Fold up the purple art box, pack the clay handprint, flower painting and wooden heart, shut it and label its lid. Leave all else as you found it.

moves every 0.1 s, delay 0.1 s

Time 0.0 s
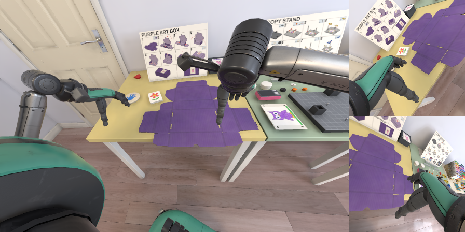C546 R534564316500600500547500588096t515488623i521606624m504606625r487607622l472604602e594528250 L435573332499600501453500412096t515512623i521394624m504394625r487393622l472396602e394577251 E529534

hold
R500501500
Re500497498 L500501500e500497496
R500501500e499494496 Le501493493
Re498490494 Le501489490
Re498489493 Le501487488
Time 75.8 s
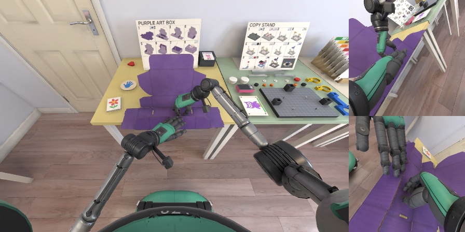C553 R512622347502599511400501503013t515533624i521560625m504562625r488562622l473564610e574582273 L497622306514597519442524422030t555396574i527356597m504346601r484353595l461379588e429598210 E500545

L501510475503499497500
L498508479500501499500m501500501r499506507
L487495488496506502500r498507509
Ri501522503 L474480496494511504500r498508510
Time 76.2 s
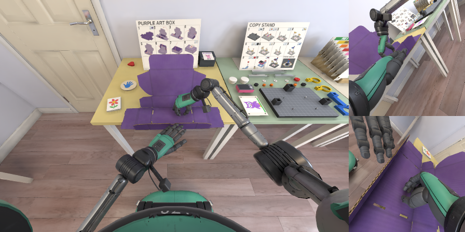C553 R512622347502599511400501503014t515533624i521561625m504562625r488562622l473564610e574582273 L495623297516596522440528425030t555396574i527356597m504346601r485354596l461379588e423594202 E500545

L464473503494514504500r497506507
L459474506495514504500r499500499
L455480509496511503500r500497496l500501501e455476521
L451486511496509503500r500496495l499498497e460472512
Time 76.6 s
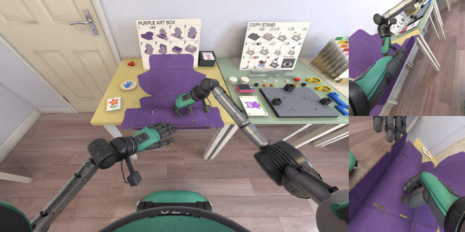C553 R512622347502599511400501503014t515533624i521561625m504562625r488562622l473564610e574582272 L479612298514598514426520435030t555396574i527356597m505346602r482358601l461379588e403586212 E500545

L449490512497508503500e464470508
L449491513497507503500e469471506
L450491513497507502500e476475504
L450490513497508502500e481478503
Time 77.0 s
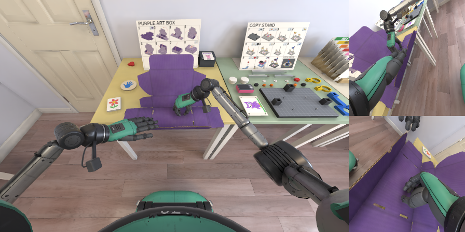C553 R512622347502599511400501503014t515533624i521561625m504562625r488562622l473564610e574582272 L457608302512599509419515443030t555396574i527356597m505346602r482356598l460379588e390575214 E500545

Ri501521503 L450491512498508503500e486482504
L453492511498507503500
L470495508
Ri500521504
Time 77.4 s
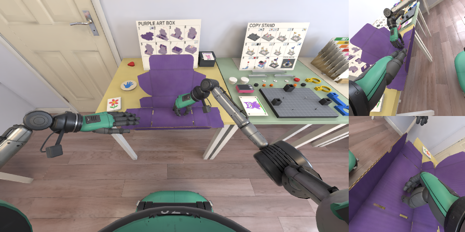C553 R512623347502599511400501503014t515533624i521560625m504562625r488562622l473564610e574582272 L439604306510599506414511451030t555396574i527356597m505346602r482356598l460379588e386569216 E500545

Ri500521504 L499501502
hold
hold
R500514500i501521503
L500502503
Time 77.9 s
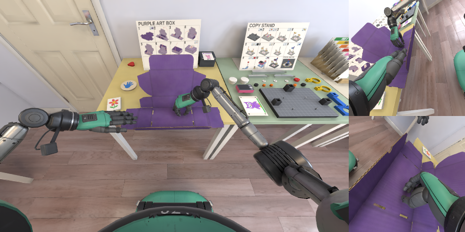C553 R512622347502599511400501503013t515533624i521560625m504562625r488562622l473564610e574582272 L439604306509599506414511450030t555396574i527356597m505346602r482356598l460379588e386569216 E500545

L500503504
Ri501522503 L499503504l500498497
Ll500501501
Ll500498497
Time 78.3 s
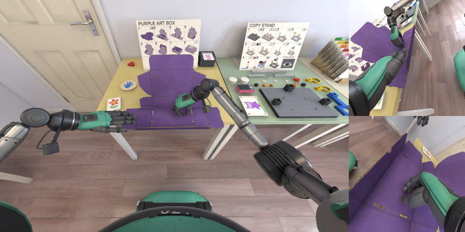C553 R512622347502599511400501503013t515533624i521560625m504562625r488562622l473564610e574582272 L439604307509599506414511450030t555396574i527356597m505346602r482356598l461380589e386569216 E500545

hold
Ri501523503
Lt509506504i499504505m500502502
Lt522530519i497514514m499510509r501504505l500500499
Lt516560537i496523520m499526518r503515513l503503503
Lt485584545i496531521m499537518r504523518l506508508
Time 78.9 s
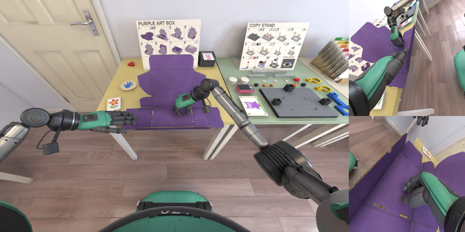C553 R512622347502599511400501503013t515533624i521560625m504562625r488562622l473564610e574582272 L439604307509599506414511450037t570411584i525364606m504352608r482357600l461381589e386569216 E500545

Lt447588533m500531513r504529518l508508508
Ri502524502 Lt448562516i498516508m500520506r503519510l508510508
Lt464534501m500511502r502516506
Lt488514497l503506504
